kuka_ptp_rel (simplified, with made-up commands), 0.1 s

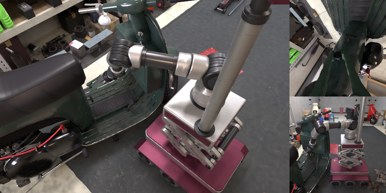R joints -33 81 -28 89 -33 -51 -6, 698 241 526, 59 48 -64, -80 28 -53, 22. Torso joints 36. Camera -135 646 1613, 39 -44 -81, -75 -66 0

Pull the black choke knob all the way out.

GRIP(0.0)
